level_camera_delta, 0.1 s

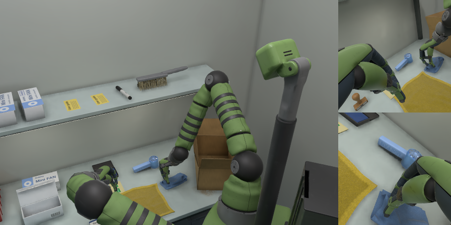R 0 1245 1330, 3 100 -6, -54 7 84, 7, tips 16 25 147, 15 60 143, 7 33 81. L -225 1072 1102, 35 90 26, -7 30 -95, 4, tips 17 -28 146, 15 -60 144, 6 -33 81. Camera 1283, 1 53 85, 100 -1 0

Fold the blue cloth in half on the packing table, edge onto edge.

R500500500500500500499t498498499i500500500m500500500 L500500500500500500502t499506498i500501500m500499501
